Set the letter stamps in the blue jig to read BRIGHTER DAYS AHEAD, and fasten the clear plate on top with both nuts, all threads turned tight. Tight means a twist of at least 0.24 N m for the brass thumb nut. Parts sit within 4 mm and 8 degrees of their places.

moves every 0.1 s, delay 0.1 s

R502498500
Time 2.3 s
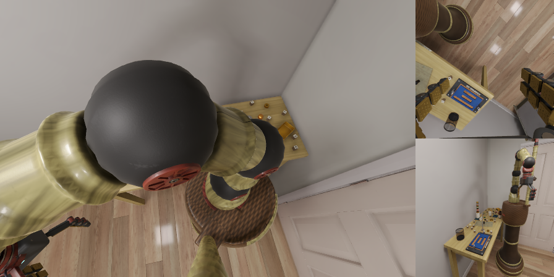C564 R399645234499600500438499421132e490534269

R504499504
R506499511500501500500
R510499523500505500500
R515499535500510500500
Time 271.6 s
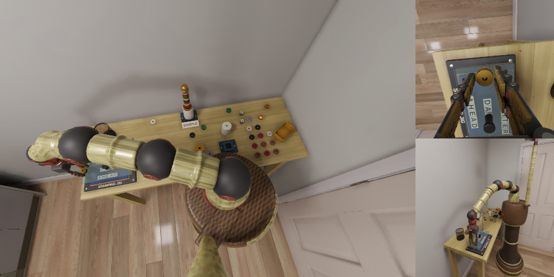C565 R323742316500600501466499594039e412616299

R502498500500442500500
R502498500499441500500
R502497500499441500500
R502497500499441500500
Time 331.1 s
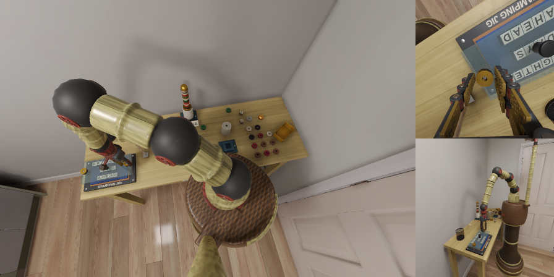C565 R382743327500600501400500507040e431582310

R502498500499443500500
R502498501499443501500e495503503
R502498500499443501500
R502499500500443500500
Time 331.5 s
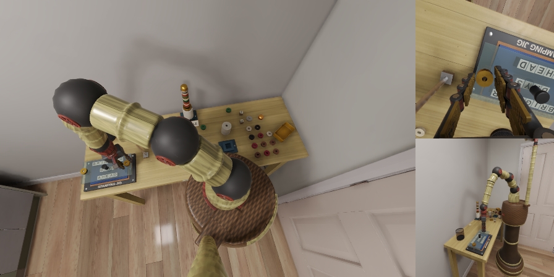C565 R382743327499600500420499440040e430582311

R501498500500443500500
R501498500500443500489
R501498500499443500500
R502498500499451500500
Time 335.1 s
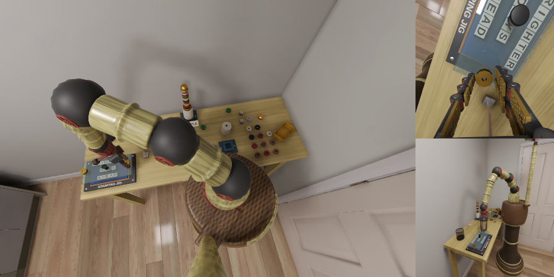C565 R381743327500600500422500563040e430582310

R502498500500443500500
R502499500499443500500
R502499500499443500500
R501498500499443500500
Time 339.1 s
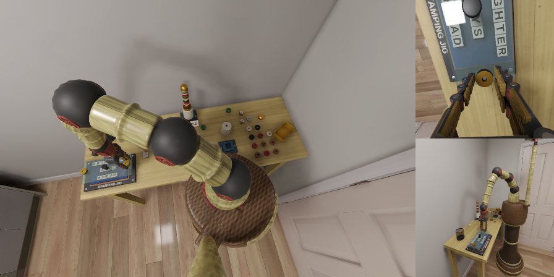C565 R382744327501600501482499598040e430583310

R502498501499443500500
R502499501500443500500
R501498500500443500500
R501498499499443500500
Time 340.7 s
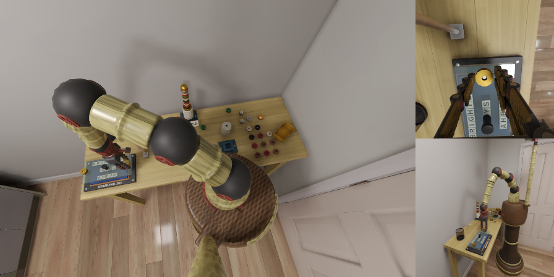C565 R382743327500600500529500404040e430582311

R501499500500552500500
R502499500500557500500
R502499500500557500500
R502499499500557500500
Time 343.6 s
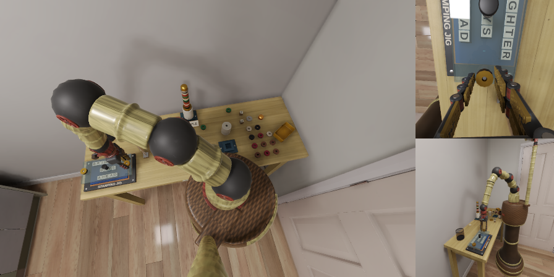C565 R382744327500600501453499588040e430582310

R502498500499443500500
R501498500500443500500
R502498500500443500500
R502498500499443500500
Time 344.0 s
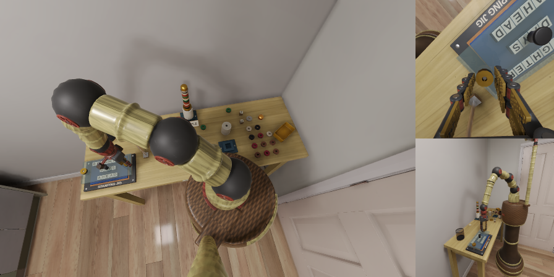C565 R381744327499600501404499527040e430582310

R502498500499443500500
R502498500499443500500
R502498500500443500500
R501498501500443500500
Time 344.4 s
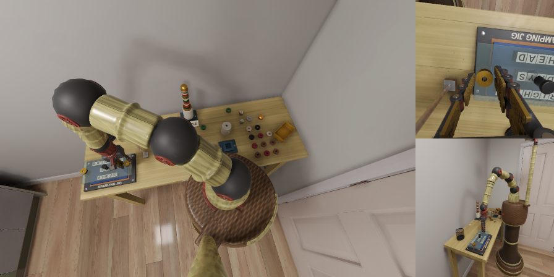C565 R382744327500600500409499458040e430582311

R501498500500443500500
R501498500499443500500
R502498500499443501489
R502498501499443501500
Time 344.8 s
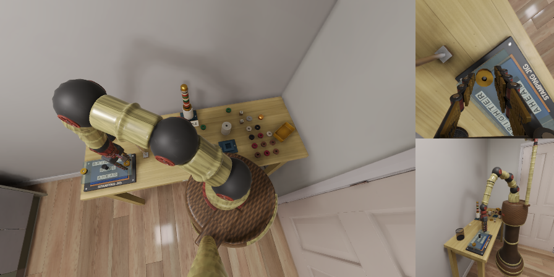C565 R382744327500600499478499402040e430583311

R502498501500451500500
R501499500500488500500
R501499499500529500500
R502499500500552500500
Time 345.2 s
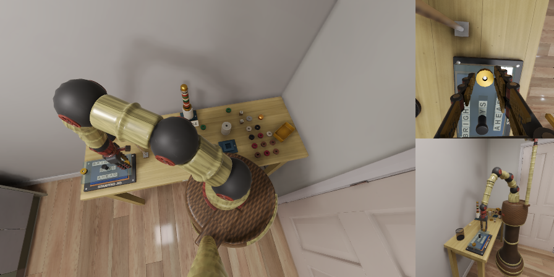C565 R381744327500600499518499402034e430583311

R502498500501557500500
R502498499501558500500
R502498499501558500500e494503501
R502498499501557500500
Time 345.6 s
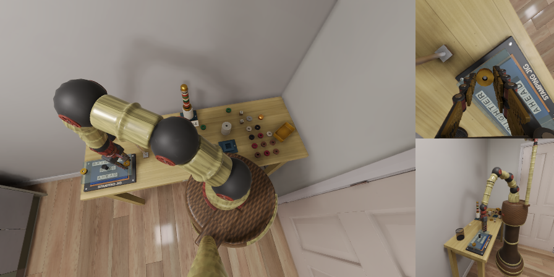C565 R382744327499600499442499419034e430582310

R502498499501557500500
R501498499501557500500
R501498499500557500500
R501498499500557500500
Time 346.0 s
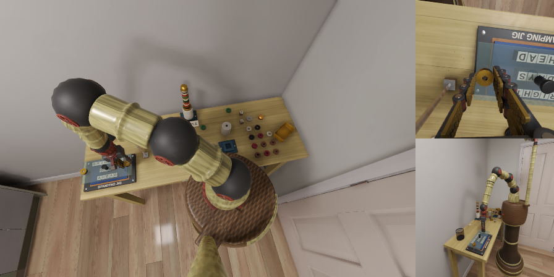C565 R382744327499600500401499486034e430582310

R501498499500557500500
R501498499500557500500
R500498499500557500500
R500498500500557500500
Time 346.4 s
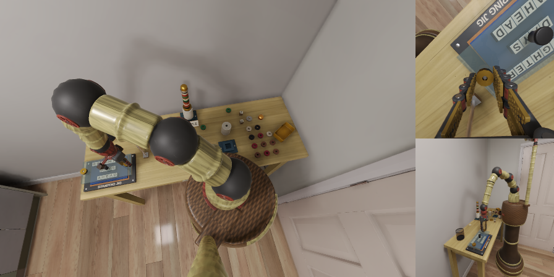C565 R382744327499600501421499562034e430582310

R500498500500557500510
R500498500500558500506
R500498500500554500500
R500498500500535500500
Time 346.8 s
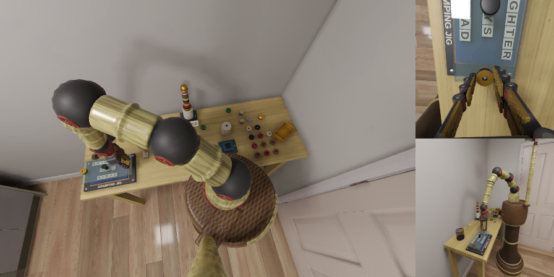C565 R382744327500600501491499600034e430583310

hold
hold
hold
hold
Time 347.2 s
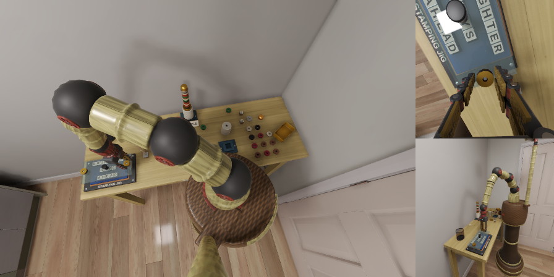C565 R382744327500600500512500599040e430583310

hold
hold
R502499501500478500500
R502499501500455500500
R502498500500444500500
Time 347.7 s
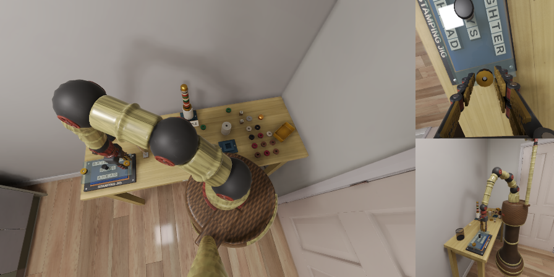C565 R382744327500600501482499598040e430583310

R501498500499443501500
R501498500499443500500
R502498500500443500500
R502498500500443500500
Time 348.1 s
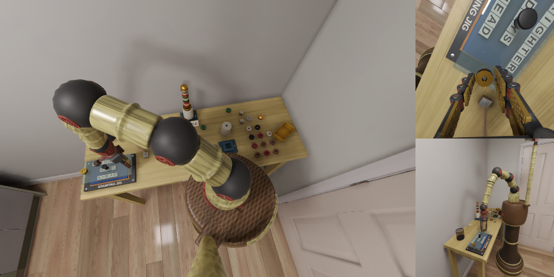C565 R382744327500600501416499554040e430583310

R502499500499443500500
R502499500499443500500
R502498500499443500500
R502498500499443500500e495503503
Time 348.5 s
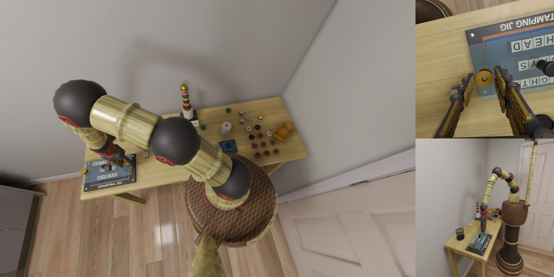C565 R382744327500600500403500477040e430583310

R501498500499443500500
R502499500500443501500
R501498501500443501500
R502498500499443500500
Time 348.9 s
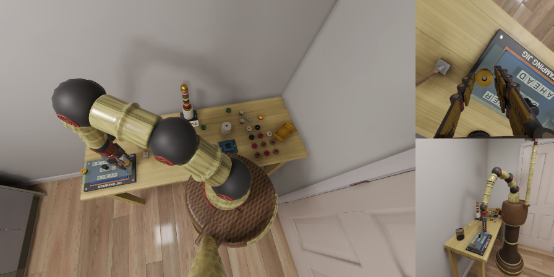C565 R382744327499600500450499413040e430582311

R501498500499443500489
R502499500500443500500
R502498500500451500500
R502498500500488500500
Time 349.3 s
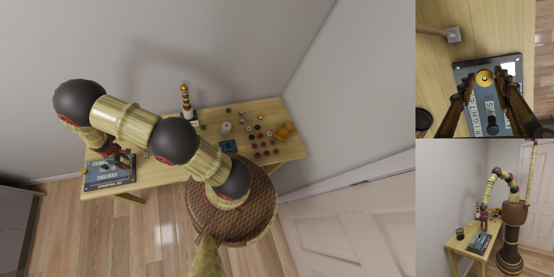C565 R382744327500600499525499403040e430583311

R502498500500529500500
R502499500500552500500
R502498500500557500500
R502498500501557500500
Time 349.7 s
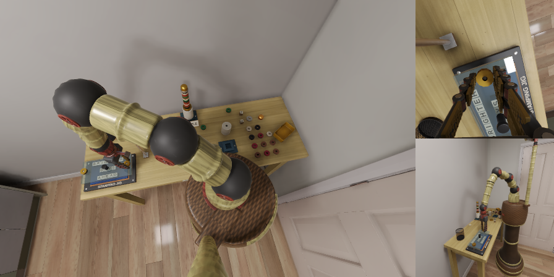C565 R382744327500600499469499405034e430583311

R502498500501557500500
R502498500501557500500
R502498500501557500500
R501498500501557500500
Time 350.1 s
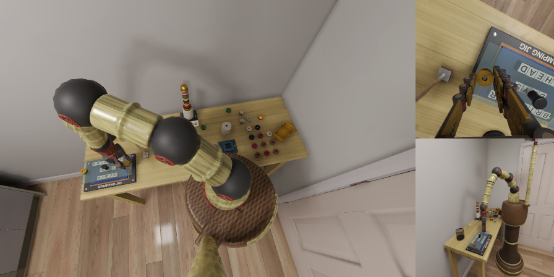C565 R382744327499600500410499457033e430583311

R501498500501557499500
R501498500501557499500
R501498500500557500500
R501498500500558500500
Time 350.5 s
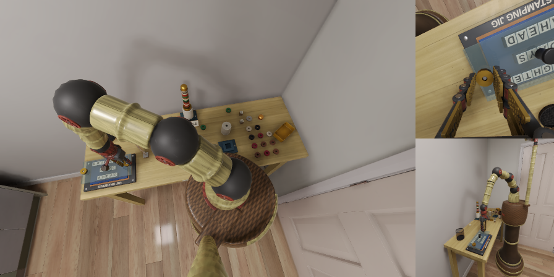C565 R382744327499600501406499535033e430583310

R501498500500558500500e493504501
R501498500500557500500
R501498500501557500510
R501498500501557500506
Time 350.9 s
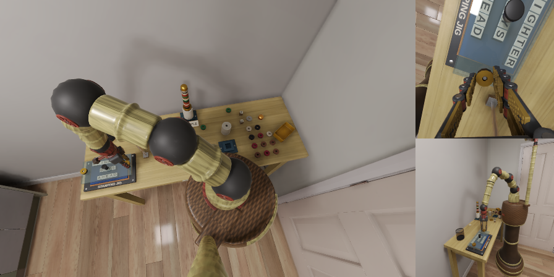C565 R382744327500600501462499592033e429582310

R501498500500553500500
R501498500500534500500
R502499501500514500500
hold
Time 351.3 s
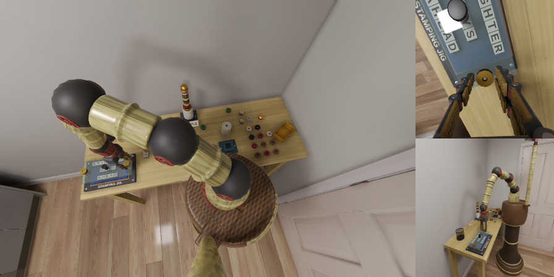C565 R382744327500600500512500599039e429583310

hold
hold
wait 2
R501498499500478500500
R501497499500457500500
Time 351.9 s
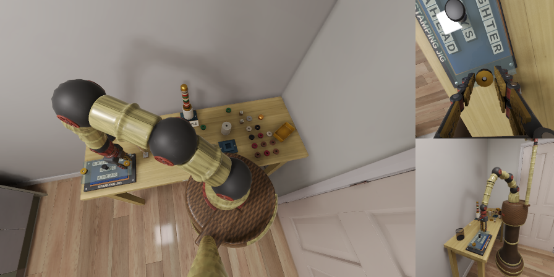C565 R382744327500600500502500600040e429583310

R502497500500446500500
R502498500500446500500
R502499500499445500500
R501498500499445500500
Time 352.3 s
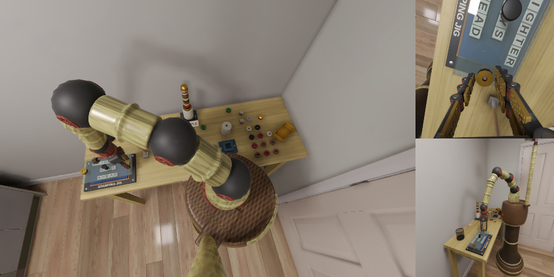C565 R382744327500600501439499579040e430583310

R502498501499445500500
R502498500499446501500
R502498500499446501500
R502498500500445500500
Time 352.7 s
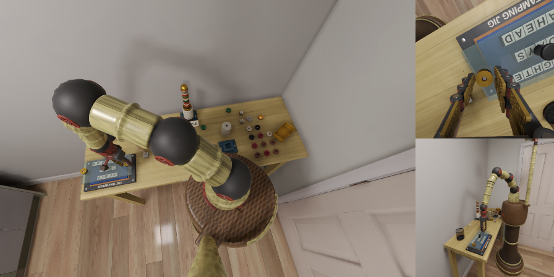C565 R382744327499600500400499504040e430582310

R502498500500445500500
R501498500500445500500
R501498500499446500500
R501498500499445500500
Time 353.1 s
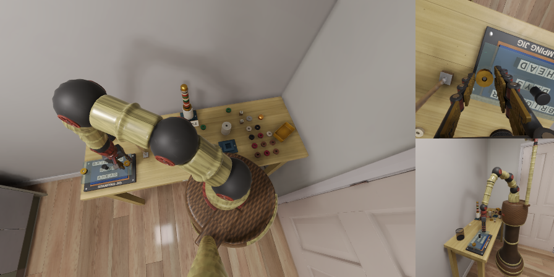C565 R382744327500600500426500432040e430583310

R502499501499445500500
R502498501500445501500
R502498500500446501500
R501498500500449500500
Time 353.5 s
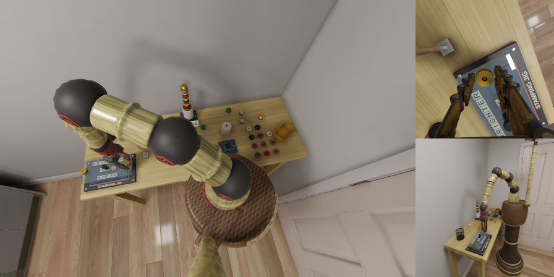C565 R382744327500600499495499400040e430583310

R501499500500467500500
R501499500500487500500
hold
R502498500500500500484
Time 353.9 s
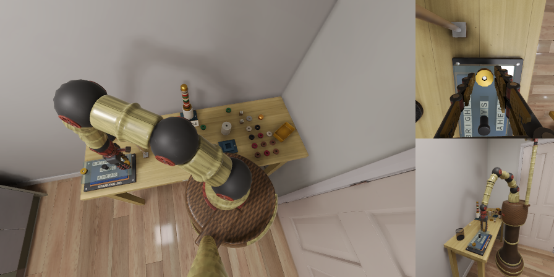C565 R382744327500600500524499403040e430583310

hold
hold
hold
hold
hold
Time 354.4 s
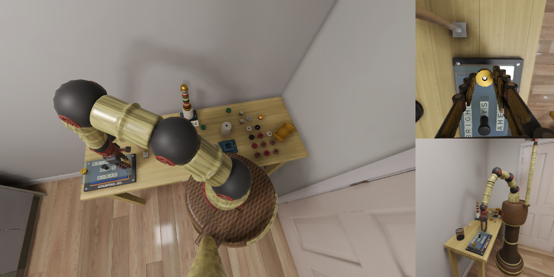C565 R382744327500600500524500403034e430583310

hold
hold
hold
hold
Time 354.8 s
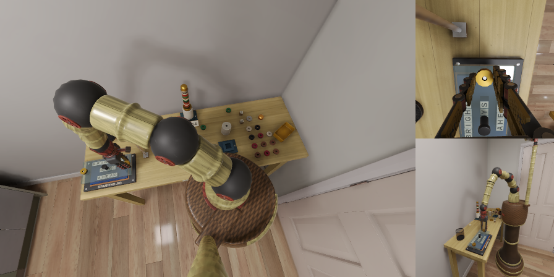C565 R382744327500600500524500403033e430583310

R502498500500504500500
R502498500500523500500
R502498500500544500500
R502498500500555500500e494503502
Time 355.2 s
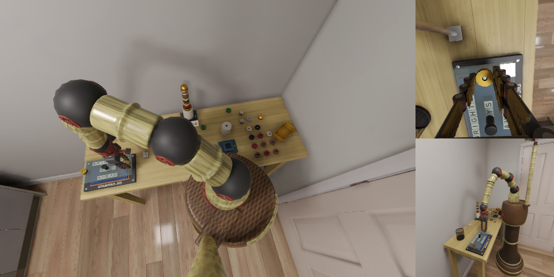C565 R382744327500600499494499400033e430583310

R502498500500557500500
R502498499501557500500
R502498499501558500500
R502498499501558500500
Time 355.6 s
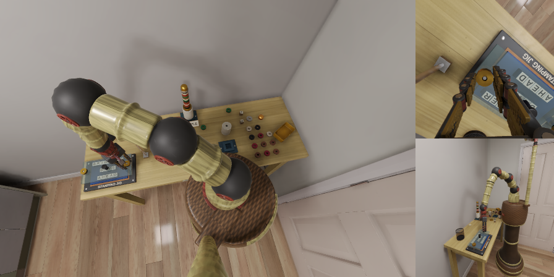C565 R382744327499600499423499436033e430582310

R502498499501558500500
R501498499501558499500
R501498499501556499500
R501498499501551499500
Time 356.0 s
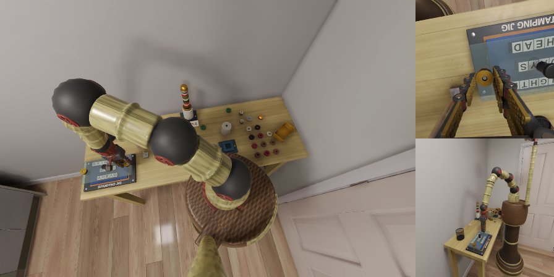C565 R382744327499600500401499513033e430582310

R501498499500546499500
R501498499500543499500
R501498499500542500500
R501498499500543500500
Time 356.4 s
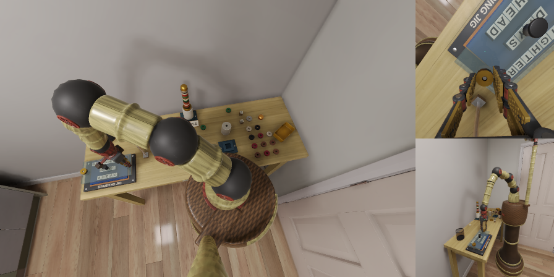C565 R382744327500600501426499568033e430583310

R501498499500542500500
R501498500500528500500
hold
R502498501500504501500
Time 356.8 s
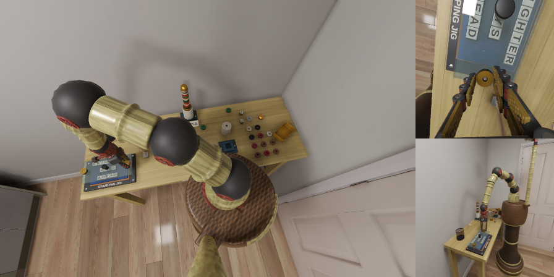C565 R382744327500600501456499590033e430583310

hold
R502498500500503500510
R502498500500502500506
hold
